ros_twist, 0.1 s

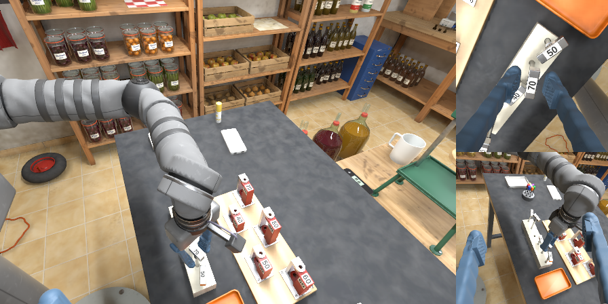R 282 -210 1256, 33 85 -41, 90 -15 42, 124. L 473 -63 965, 0 0 -100, -86 -52 0, 30. Camera 446 -298 1510, 24 68 -69, 96 -28 6

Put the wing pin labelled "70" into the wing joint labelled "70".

right_twist: {linear: {x: 0.000, y: 0.000, z: 0.000}, angular: {x: 0.00, y: 0.00, z: 0.00}}
right_gripper: {position: 0.124}
left_twist: {linear: {x: 0.000, y: 0.000, z: 0.000}, angular: {x: 0.00, y: 0.00, z: 0.00}}
left_gripper: {position: 0.000}
